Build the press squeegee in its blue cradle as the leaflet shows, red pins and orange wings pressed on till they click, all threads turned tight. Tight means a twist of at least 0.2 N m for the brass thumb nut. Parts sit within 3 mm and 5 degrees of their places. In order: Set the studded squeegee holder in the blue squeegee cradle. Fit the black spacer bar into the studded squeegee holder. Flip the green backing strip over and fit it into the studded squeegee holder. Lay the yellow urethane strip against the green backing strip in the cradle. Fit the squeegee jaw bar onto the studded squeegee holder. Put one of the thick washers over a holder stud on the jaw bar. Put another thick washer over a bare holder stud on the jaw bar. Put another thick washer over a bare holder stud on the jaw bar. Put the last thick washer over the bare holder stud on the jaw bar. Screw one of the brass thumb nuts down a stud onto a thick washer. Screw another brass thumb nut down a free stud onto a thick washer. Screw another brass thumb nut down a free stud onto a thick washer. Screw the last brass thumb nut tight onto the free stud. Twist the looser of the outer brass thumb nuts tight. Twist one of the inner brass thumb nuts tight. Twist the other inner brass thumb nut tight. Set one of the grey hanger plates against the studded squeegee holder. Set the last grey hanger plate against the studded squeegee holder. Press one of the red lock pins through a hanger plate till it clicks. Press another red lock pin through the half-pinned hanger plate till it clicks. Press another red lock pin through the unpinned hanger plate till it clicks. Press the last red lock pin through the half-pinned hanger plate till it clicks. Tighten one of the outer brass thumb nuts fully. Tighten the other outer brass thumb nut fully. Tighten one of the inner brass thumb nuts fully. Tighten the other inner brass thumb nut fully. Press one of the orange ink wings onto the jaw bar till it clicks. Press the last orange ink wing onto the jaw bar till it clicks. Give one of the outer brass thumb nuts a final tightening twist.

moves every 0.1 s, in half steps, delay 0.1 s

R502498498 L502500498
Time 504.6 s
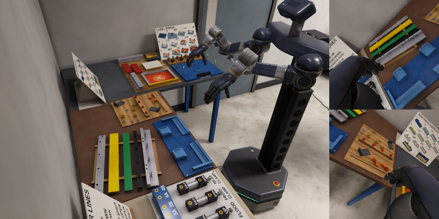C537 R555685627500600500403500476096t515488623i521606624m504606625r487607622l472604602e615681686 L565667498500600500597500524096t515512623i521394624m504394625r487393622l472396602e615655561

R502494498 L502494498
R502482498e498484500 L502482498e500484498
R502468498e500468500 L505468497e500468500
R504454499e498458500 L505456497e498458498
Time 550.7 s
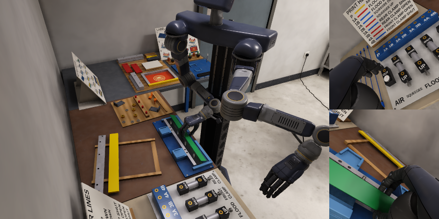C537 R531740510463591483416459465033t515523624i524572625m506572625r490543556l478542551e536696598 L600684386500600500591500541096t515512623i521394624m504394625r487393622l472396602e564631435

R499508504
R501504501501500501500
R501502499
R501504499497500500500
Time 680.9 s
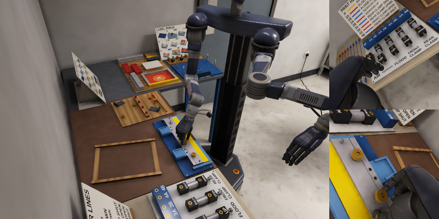C537 R527739499500600500440500420019t515524624i515573626m506544574r490540566l479539560e542701599 L634684421500600500591500542096t515512623i521394624m504394625r487393622l472396602e597631470

R510498453i500499500
R534500465
R535498502
R517498536t503506500
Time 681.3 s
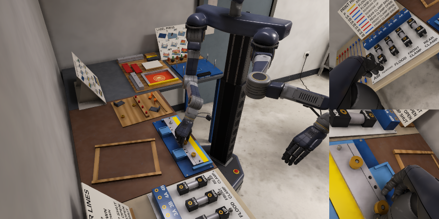C537 R528739492500600501440501420022t513520625i515570626m506544574r490540566l479539560e541699591 L634684421500600500591500541096t515512623i521394624m504394625r487393622l472396602e597631470

R488500551t501502500
R466498541t499500500
R468500506t499499500
R484500469i500495499
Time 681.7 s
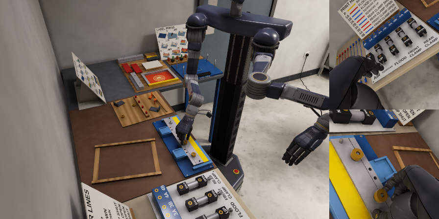C537 R527739499500600500440500420018t516525625i515573626m506544574r490540566l479539560e542701599 L634684421500600500591500542096t515512623i521394624m504394625r487393622l472396602e597631470

R510500455i500499500
R534500465
R534496499t504504500
R517498536t504506499
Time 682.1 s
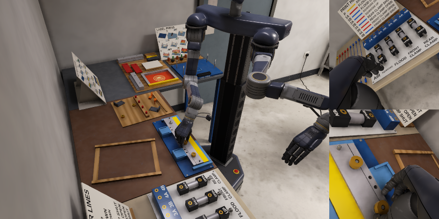C537 R528739492500600501440500420022t512520625i515570626m506544574r490540566l479539560e541699591 L634684421500600500591500541096t515512623i521394624m504394625r487393622l472396602e597631470

R488500551t501502500
R466498541
R468500506i499495499
R484500469
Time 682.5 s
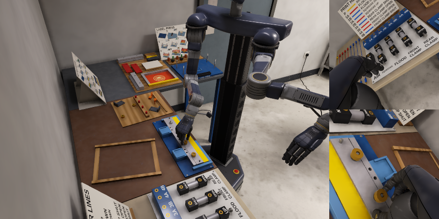C537 R527739499500600500440500420019t516525625i515573626m506544574r490540566l479539560e542701599 L634684421500600500591500542096t515512623i521394624m504394625r487393622l472396602e597631470

R510498455
R534500465
R536498500
R517496536t503505499
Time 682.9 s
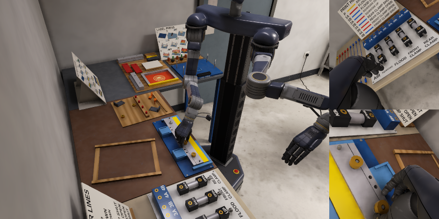C537 R528739492500600501440500420021t513520625i515569625m506544574r490540566l479539560e541699591 L634684421500600500591500541096t515512623i521394624m504394625r487393622l472396602e597631470

R488498551t501501499
R467498545
R472502530i500495499
hold
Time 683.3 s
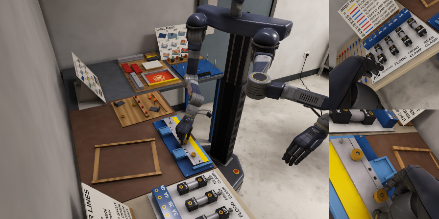C537 R527739499500600500440500420018t516525624i515573626m506544574r490540566l479539560e542701599 L634684421500600500591500542096t515512623i521394624m504394625r487393622l472396602e597631470

Ri500499500
hold
hold
hold
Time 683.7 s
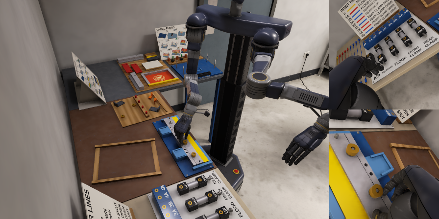C537 R526739500500600500440500420017t515524624i515569625m506544574r490540566l479539560e543701600 L634684421500600500591500541096t515512623i521394624m504394625r487393622l472396602e597631470

R499482504t499498501i500502500
R495464507
R479462516
R460470530
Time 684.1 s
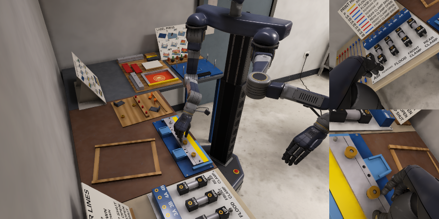C537 R526736501500600500440500420019t515523624i515570626m506544574r490540566l479539560e542701600 L634684421500600500591500541096t515512623i521394624m504394625r487393622l472396602e597631470

R436478547
R418484558
R409488565
R406492568
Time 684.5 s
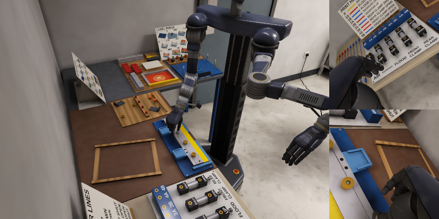C537 R513730510500600500440500420020t515522625i515571626m506544574r490540566l479539560e543702605 L634684421500600501591500541096t515512623i521394624m504394625r487393622l472396602e597631470

R404494568
R404496566
R404498568
R404498568
